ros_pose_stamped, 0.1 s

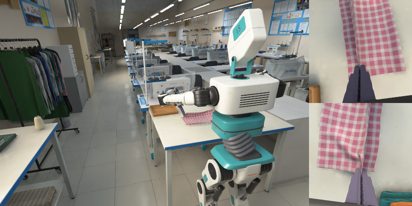R 562 -190 53, 1 17 -99, 100 -4 0, 2. L 569 144 51, -1 -41 -91, -100 4 -1, 2. Base. Camera -775 651 743, 91 -16 -37, -19 -98 -5
right_pose: {position: {x: 0.5615, y: -0.1898, z: 0.0527}, orientation: {x: -0.718, y: -0.691, z: -0.061, w: 0.058}}
right_gripper: {position: 0.0020}
left_pose: {position: {x: 0.5691, y: 0.1437, z: 0.0508}, orientation: {x: 0.679, y: -0.704, z: 0.147, w: 0.149}}
left_gripper: {position: 0.0018}
base: {forward: 0.0000, left: 0.0000, turn_left: 0.000}

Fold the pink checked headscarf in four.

right_pose: {position: {x: 0.5686, y: -0.1906, z: 0.0384}, orientation: {x: -0.718, y: -0.691, z: -0.062, w: 0.057}}
right_gripper: {position: 0.0055}
left_pose: {position: {x: 0.5756, y: 0.1431, z: 0.0370}, orientation: {x: 0.680, y: -0.702, z: 0.148, w: 0.149}}
left_gripper: {position: 0.0031}
base: {forward: -0.0001, left: 0.0000, turn_left: 0.000}
